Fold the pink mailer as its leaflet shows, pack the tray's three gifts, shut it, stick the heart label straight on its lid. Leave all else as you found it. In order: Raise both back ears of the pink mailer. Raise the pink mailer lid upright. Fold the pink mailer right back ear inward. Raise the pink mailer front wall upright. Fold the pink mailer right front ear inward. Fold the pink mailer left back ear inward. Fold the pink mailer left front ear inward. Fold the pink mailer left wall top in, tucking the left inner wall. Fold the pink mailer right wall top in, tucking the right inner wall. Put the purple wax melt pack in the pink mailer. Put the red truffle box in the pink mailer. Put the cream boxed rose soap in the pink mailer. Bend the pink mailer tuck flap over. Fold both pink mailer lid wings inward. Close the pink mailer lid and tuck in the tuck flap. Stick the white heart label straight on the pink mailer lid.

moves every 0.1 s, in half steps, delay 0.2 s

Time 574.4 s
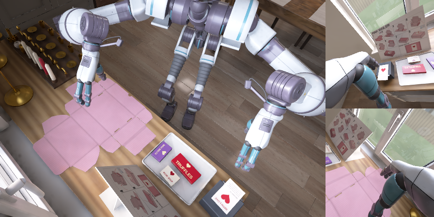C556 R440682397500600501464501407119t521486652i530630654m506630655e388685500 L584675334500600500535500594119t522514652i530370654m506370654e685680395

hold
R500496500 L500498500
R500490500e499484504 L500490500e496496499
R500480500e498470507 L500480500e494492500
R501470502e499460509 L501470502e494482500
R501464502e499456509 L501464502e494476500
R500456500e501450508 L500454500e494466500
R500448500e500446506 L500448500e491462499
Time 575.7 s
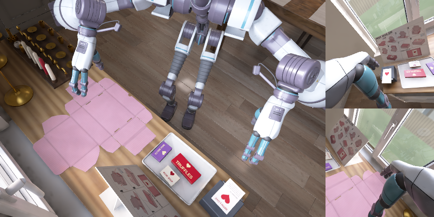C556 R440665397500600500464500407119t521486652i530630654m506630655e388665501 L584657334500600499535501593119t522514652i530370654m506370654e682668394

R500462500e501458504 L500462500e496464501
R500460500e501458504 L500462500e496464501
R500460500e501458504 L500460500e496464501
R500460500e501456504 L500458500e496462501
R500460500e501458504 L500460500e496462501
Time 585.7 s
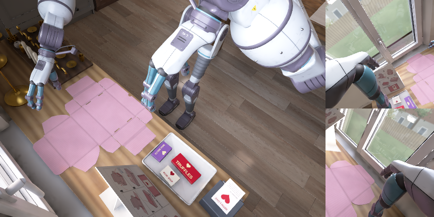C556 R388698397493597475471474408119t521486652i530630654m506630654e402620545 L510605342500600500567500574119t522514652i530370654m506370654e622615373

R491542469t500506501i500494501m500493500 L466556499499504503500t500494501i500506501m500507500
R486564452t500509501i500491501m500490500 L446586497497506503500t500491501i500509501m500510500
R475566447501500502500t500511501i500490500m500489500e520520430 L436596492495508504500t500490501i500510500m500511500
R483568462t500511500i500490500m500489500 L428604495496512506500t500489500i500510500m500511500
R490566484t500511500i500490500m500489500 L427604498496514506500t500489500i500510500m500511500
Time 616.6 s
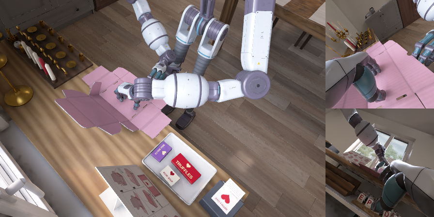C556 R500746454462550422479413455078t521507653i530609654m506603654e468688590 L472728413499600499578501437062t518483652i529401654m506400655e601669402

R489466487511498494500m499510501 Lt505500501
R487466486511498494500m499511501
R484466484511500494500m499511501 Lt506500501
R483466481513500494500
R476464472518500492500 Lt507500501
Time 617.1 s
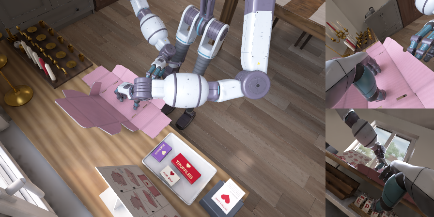C556 R498737453464555425477417450081t522507653i530609654m506608655e465685594 L472728413499600499578500437062t519483653i530401654m506401655e601669402

R466460463525500487500e468486494 Lm500499500
R461460454529500486500m501502500 Lt508500501
R458464451527498486500
R461474454523498488500m501500500 Li501500501
R464486455520498491500m500502500 Lt509501501
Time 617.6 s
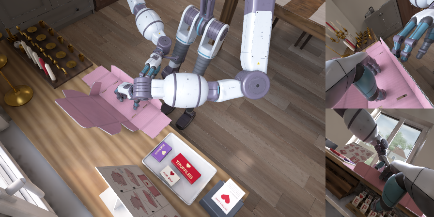C556 R491728445469571437469429436082t522507653i530609654m505612655e459682594 L472728413500600499578499437062t519483653i530401654m506401654e601669402

R467502459m500502500e477498464
R474510467m500504500e485500474 Lt508500500
R500506500e497500499 Lm500501500
R527498535e509496526
R542508566m500503501e517492549 Li500499500
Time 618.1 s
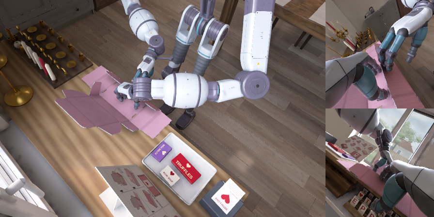C556 R484727437473578444467438429081t521507653i530609654m506608654e453681586 L472728413500600499578500437063t524484654i530401655m506400654e601669402

R531520583e513484561 Lt503500500
R491528596m500500501e488462576 Lt502500500
R450524600m500498500e465438582 Lt501500500
R426522604m500497499e454422581
R428522597e457422572 Lt500499500
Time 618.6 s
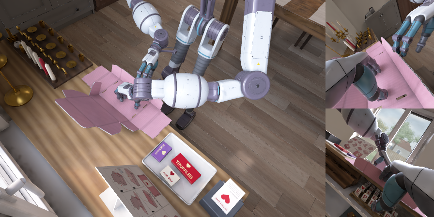C556 R488730456473578444467438429083t522507653i530609654m506612655e455677599 L472728413500600500578500437063t524484653i529401655m506401654e601669402

R438520566500502500500m500498500e469444546
R449518530 Lt499499500i501499500
R453516512498502501500
R451518511498502501500 Lt499498500i502499500
R451516512498502501500 Lt498499500
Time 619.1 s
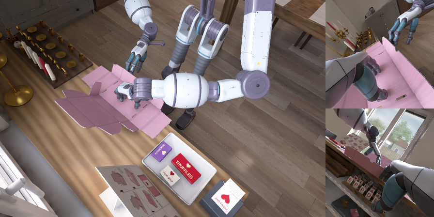C556 R474734473473578444466438429081t522507653i530609654m506609654e446661614 L472728413500600500578500437063t524484653i529401655m506401654e601669402

R454518514498502501500 Lt498498500
R454516514 Li501500500
R457516511499502503500 Lt497498500
R472510505
R490506501500500500500 Lt497498501
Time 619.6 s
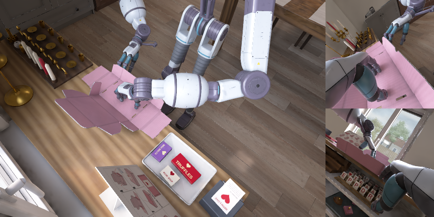C556 R460739477472577443466436431081t522507653i530609654m506609655e443657616 L472728413500600500578500438063t523484653i530400654m505401654e601669402

R500502500
Lt496497501i500501501m501499501
hold
Lt496498500
R499500498
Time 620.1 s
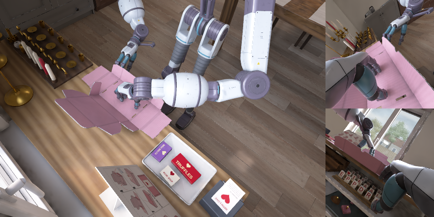C556 R458740478471577443466436431081t522507653i530609654m506608655e442656617 L472728414500600499578499438063t522484654i530401655m506401654e601669402

Lt496498499
hold
hold
R496498495504500499500
R490494489508498497500e485490493
R472482480513486495500e459462491 Lt496497499m500499500
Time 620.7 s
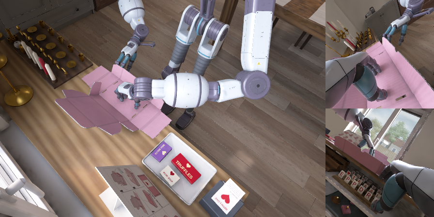C556 R458739478471577443466436431081t522507653i530609654m506608655e442656617 L472728414500600500578500438063t522484653i530401655m506401655e601669402

R457472474518472492500 Li500501499
R453470474523464492500
R461476478527464493500m499503500 Lt496497500
R468480481529466492500m499503500 Li500501500
R471480483527468493500 Lm500499501
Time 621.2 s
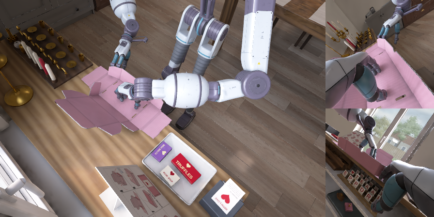C556 R452735474483584449476446419080t522507653i530609654m506607655e432645615 L472728413500600500578500438063t522484653i530400654m506401654e601669402

R475482481523474494500e448446465 Lt496496500
R483484481522480497500e455456461 Li500501501
R489486480520484497500e455456454 Lm500499501
R487486479520484497500e455452448 Lt496496500i501501501
R487488479520484497500m500499500e455452443 Lm500499501
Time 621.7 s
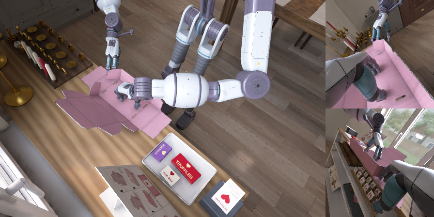C556 R446731471497594466496466406081t522507653i530608654m505609655e418631607 L472728414500600500578500438063t521484653i529401654m506401654e601669402

R491486474519488500500i499501501
R495480461517492500500 Lt496496500
R502476457513494500500i500502500 Li501501500
R511480464506498500500i500502500
R521486474502502499500
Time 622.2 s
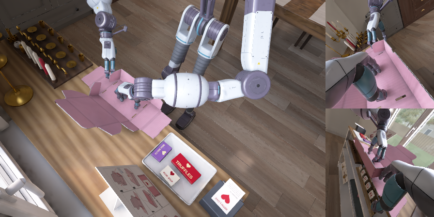C556 R444727465500598481506481402081t522507653i529608655m505609655e408621593 L472728414500600500578500438063t521484653i529401655m506401655e601669402

R522488478i500501500
R524490477497502499500
R527494480497504499500
R531498485497504499500i501501499
R533500486498504501500
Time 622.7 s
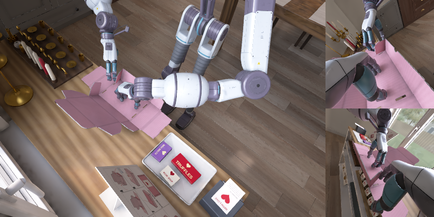C556 R449722458501599483506483402081t522507653i529609655m505609655e406621586 L472728414500600500578500438062t521484653i530401655m506401655e601669402

R534502488496504501500 Li501501500
R534506495496506499500
R532510500496506499500e512528504
R534510501494504500500
R517502500i500499500
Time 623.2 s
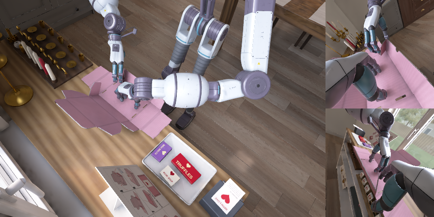C556 R458722455500598480501480402081t522507653i530609654m505609655e408628586 L472728414500600500578500438062t521483653i530401655m506401655e601669402

R484486503500498500500 Lm500498501
R454472503i500499501
R446470504502496499500i500499501 Lt497496500
R459480504504496499500
R478490499
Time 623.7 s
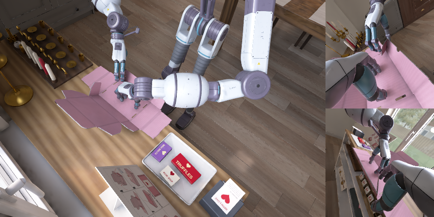C556 R458720456499598478500478402081t522507653i530609654m505609655e409628588 L472728414500600500578500438062t521483653i530401655m506401655e601669402

R493498498 Li500501500
hold
hold
hold
R494486496515498501500t500504500i500498500m500496500e486478477 Lt497496499m500498500
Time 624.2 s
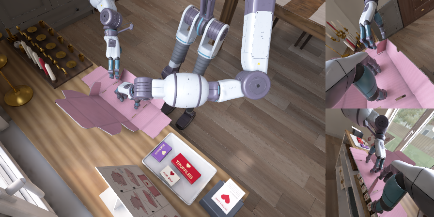C556 R452716457500598479502479402081t522507653i530608655m505609655e407622589 L472728414500600499578500438062t521483653i530401655m506401655e601669402

R489468493530494502500t500508500i500495500m500493500e472454450
R486454490539492502500t500511500i500491500m500490500
R487458492543494502500t500511500i500490500m500489500 Li500501500
R487458494543494502500t500511500i500489500m500489500 Lm501499501
R484460491539490502500t500510500i500489500m500489500
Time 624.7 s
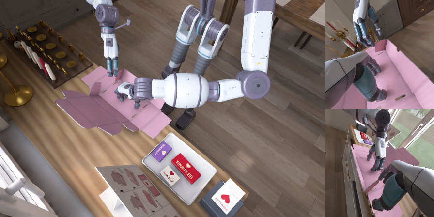C556 R451711457499600495505495400069t522514653i530604655m505602655e403615581 L472728414500600500578500438063t521483653i530401654m506400654e601669402

R477468476526474502500t500509500i500494500m500495500
R469480458513456502500t500502500i500494500m500495500
R463488449504446501500t500502500i500496500 Lt497496500
R463488447502444499500m500498500
R463488449501446497500t500510498i500492498m500496499e496476440
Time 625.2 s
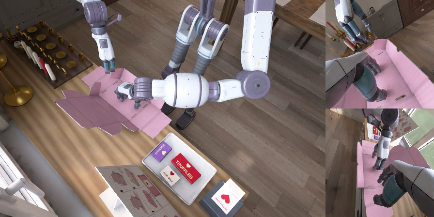C556 R445702452493598520528521406041t522527653i530589655m505588655e397603564 L472728414500600500578500438063t521483653i530401654m506400654e601669402

R462488445501448496500t500501500i500499500m501500500
R453494430505462484500t499500500i500501500
R443502414509478470500m500502500
R440506406512488460500 Lt498495500i499502500
R441506408512492460500e527554395 Lm500500501
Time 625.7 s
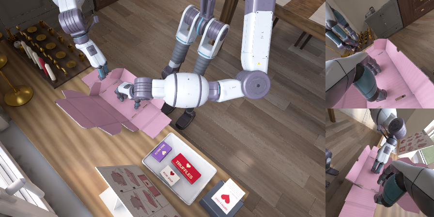C556 R434699437493598518565519426036t521530653i530586655m506587654e397599548 L472728414500600500578500438063t521483653i530401654m506400654e601669402

R462520439507494472500
R487540479
R502542506
Lt498495501
R498504501500500500500 Li500501501
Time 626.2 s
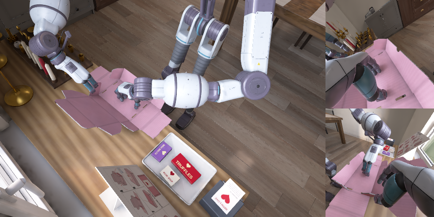C556 R426705423515596525572507431037t521529653i530587655m506587654e402612528 L472728414500600500578500437062t521483653i529401654m506400654e601669402

Lm500499501
Lt498495500
Li501500500
Lt498496499
hold
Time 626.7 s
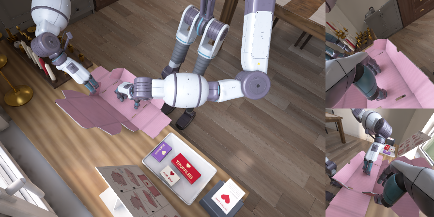C556 R427706423515596525572507431037t521529653i530587655m506587654e403613529 L472728414500600500578500437061t521483654i529402655m506400655e601669402

R495504498 Li501500500
hold
Li501499500
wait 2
R501528504
R503552508e507520496
R506564511
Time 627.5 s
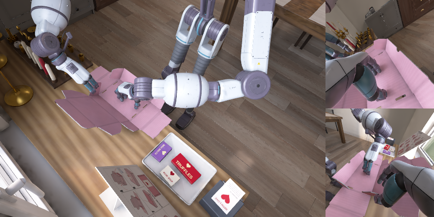C556 R426706423515596525572507431037t521529653i530587655m506587654e403613528 L472728414500600500578500437062t521483653i530401655m506400655e601669402

R504548507
R504532505500498500500 Lt498496499m499500500
R501512502
hold
hold
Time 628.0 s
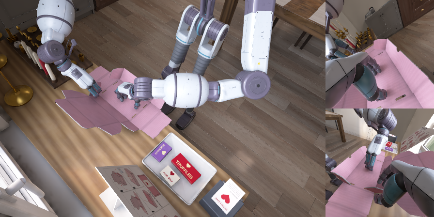C556 R428717426515596525572507431037t521529653i530587655m506587654e404619528 L472728414500600500578500437062t521483653i530401655m506400655e601669402

hold
Lt498496500
hold
R499504498
hold
Lt498496501m500500501
Li500499500
hold
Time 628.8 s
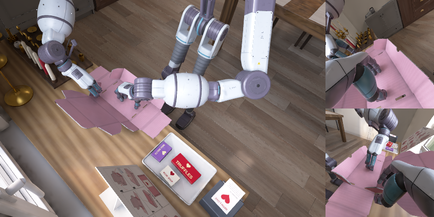C556 R428717426515596525573507432037t521529653i530587655m506587654e404619528 L472728413500600500578500437062t521483653i530401655m506400654e601669402

Rt500503500i500496500m500497500
Rt500505500i500495500m500496500
Ri500495500m500496500
Rt500504500i500494500m500496500
Rt500503500i500495500m500496500
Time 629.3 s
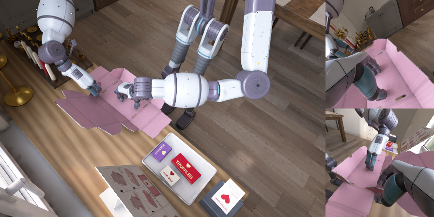C556 R428717426515596525573507432031t521532653i530583655m506584654e404619528 L472728414500600499578499437062t521483654i530401654m506401654e601669402

Rt500503500i500494500m500496500 Lt499497499
Rt500503500i500494500m500495500
Rt500504500i500494500m500495500 Lm501500500
Rt500504500i500494500m500495500
Rt500504500i500494500m500495500 Li500498500
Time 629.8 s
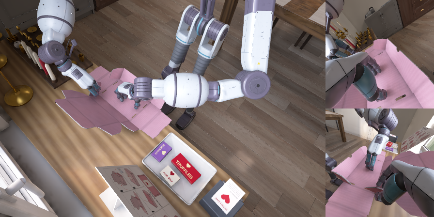C556 R428717426515596525573507432019t521537653i530575655m506578654e404619528 L472728414500600500578500437062t521483653i530401654m506401654e601669402

Rt500504500i500494500m500495500
Rt500504500i500494499m500495500 Lm500501501
Rt500504500m500495500
Rt500504500m500495500
Rt500501500m500500499 Lt499497501
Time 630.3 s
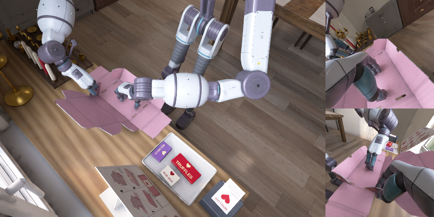C556 R428717426515596525573507432005t522543653i530566655m506571654e404619528 L472728413500600500578500437062t522483653i530401654m506400654e601669402

Rt500504499i500498500m500499499
Rt501507497i500496498m500498498 Li500499501
Rt501508497i500495498m500496498
Rt501508497i500494498m501495498 Lt499497500
Rt501508498
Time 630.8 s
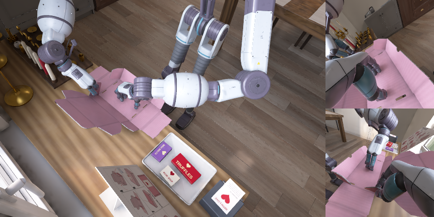C556 R428717426515596525573507432002t522545653i530564654m505570654e404619528 L472728414500600499578500437062t522483654i530400655m506401655e601669402

hold
Rm500496499
hold
R508502499495504510500
R525502504486512528500 Lm499500500
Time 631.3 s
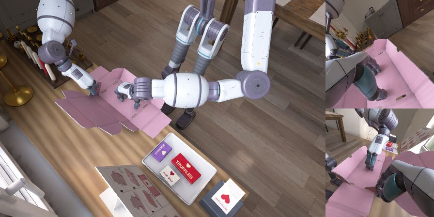C556 R428717426515596525573507432001t522545653i530563654m506569654e405619528 L472728414500600500578500437062t522483654i530400655m506401655e601669402

R536504511477514538500e475452555 Lt499497499i500500499
R533510516470512536500e476456555
R527514516470510529500
R520518514475508526500e488474534 Lt500497500
R517516511476508523500m500501500e492482526
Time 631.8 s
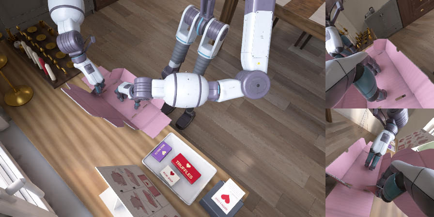C556 R433717427492599508563512424000t522545653i530563654m506567654e400610537 L472728414500600499578500437063t521484653i530400654m505401654e601669402

R517516511477506520500e499518540 Li500501501m501499501
R517518513477506520500e510562560
R515520512478506522500m500499500e516582566
R515520512475508526500
R517520511473510526500
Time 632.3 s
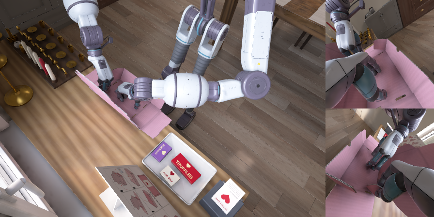C556 R438719430472595489556507418000t522545653i530563654m506567654e399612548 L472728414500600500578500437063t521483653i530400655m506401654e601669402

R516516497480522522500e541602545 L504514501i500501500
R514510478492538513500e543596502 L505500502t500497501
R511514475498534507500 L511492501
R506526487499518504500 L516488497t501499501
R502536499 L521488495t500502500
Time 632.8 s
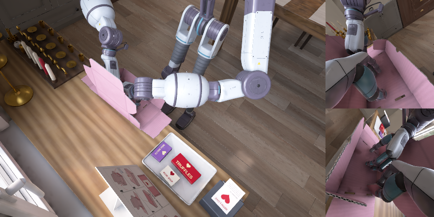C556 R442721429454587484538503408000t521545653i530564654m506566653e407635559 L473728414500600500578500437060t521481653i530401655m506400655e602669402

R500542506 L522492497
R499538504 L514494497
R499536504502500499500
R499532503
R499530504
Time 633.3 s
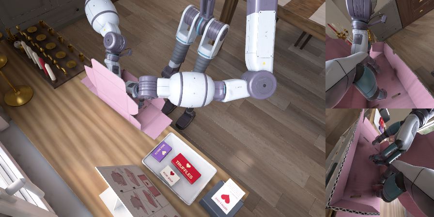C556 R442727428452587485534503406000t520545653i530564654m506566653e411641558 L477725413500600500578500437062t521483654i530401655m506401655e606667400

R498532505 Lm500499499
R498532505
hold
Lm499498500
Lm499497500
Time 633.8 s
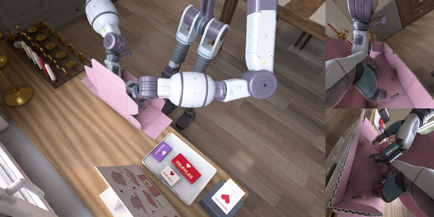C556 R443728428453587484535501406000t520544653i530562654m506566653e411642558 L478725413500600500578500437061t521483654i530401655m506402654e607667401

Le499486485
Lm500497500e499466466
L496500499e497452454
Le495450455
Le494450458
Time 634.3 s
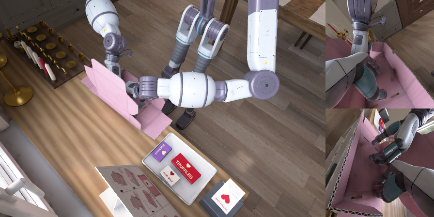C556 R443728428453587484534501406000t520544653i530562654m506566653e411642558 L478725413500600500578500437062t521483654i530401655m505401654e607664398

Le492450458
Le491450461
L497500499e488450464
Lm501498501e486450467
Le485450467
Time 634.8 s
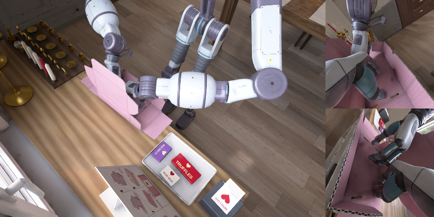C556 R443728428453587484534501406000t520544653i530562654m506566653e411642558 L478725413500600500578500437062t521483654i530401655m505401654e605652387

hold
Lm500499500e494484489
hold
hold
hold
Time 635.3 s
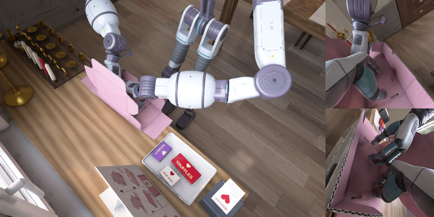C556 R443728428453587484534501406000t520544653i530562654m506566653e411642558 L478725413500600500578500437062t521483654i530401655m506400655e603642381

R498532507t503515495i500493497m500498499 L494466502t500504500i500496500m500496500
Rt504523492i499488495m500496498 L492436503502498499500t500507500i500493500m499491499
L489434498503482503500t500509500i500491500m499485499
Rt504523492i499486494m500496498 L485452494506464506500m498482499
L485468493509454508500m498479499
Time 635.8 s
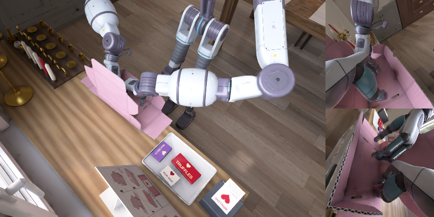C556 R442728428456588484534500406000t520545652i529563654m506565653e411642559 L478719413501600500579500438067t521487654i530396655m507404655e604640380

L492486490510454505500m499487498
L497486486508454506500m500497500
L499484485508454506500m501506501
L497482486506454506500m501508501
L497484486506454506500
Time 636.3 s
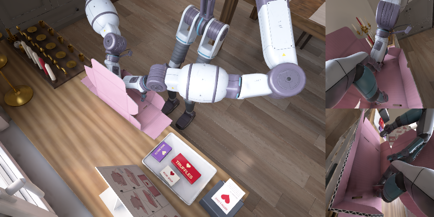C556 R443728428453587484534502406000t519545653i528562654m506564652e411643558 L476711411493600506596508474085t521492654i530392655m505383654e613640381

L498484488506454506500m500503500
L497484486506454506500e526532527
L488482477504454505500
L476480468499454504500
L471478464498456505500
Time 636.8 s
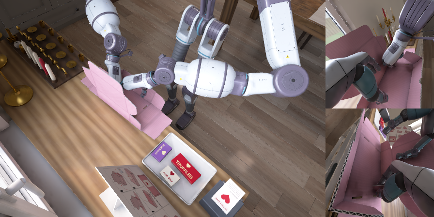C556 R443728428453587485534502406000t519545653i528562654m506564652e411643558 L476706408485598508598514515081t521492654i530392655m506392654e622647387

L476478462499456504500
L512488466508458506500
L552500474515462507500m498495500
L578506475520464508500
L582508474522466509500m498496500e589482524
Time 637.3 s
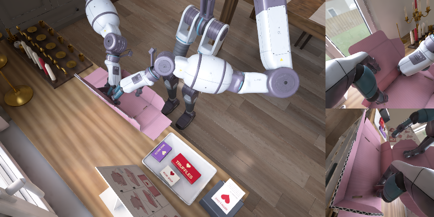C556 R443728428453587485534502406000t518545652i528562654m506564652e411643558 L474701401478597505584517551080t521492654i530392655m507394654e621657394

L579516458525472511500
L579524441527480512500
L580528430530484513500
L573530428527486512500
L540550427517490507500m501501500
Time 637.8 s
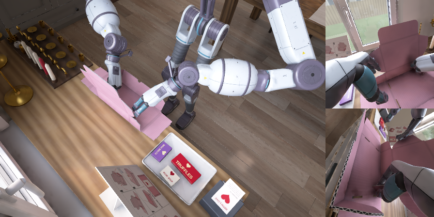C556 R443728428452587484534502406000t519545653i528562654m506564652e412643558 L494703391465592518568511573081t521492654i530392655m505390654e644651400

L504572433m501502500e490506497
L479584465504500499500e466532499
L470578498505500496500e460544505
L461554528e460550514
L456528538
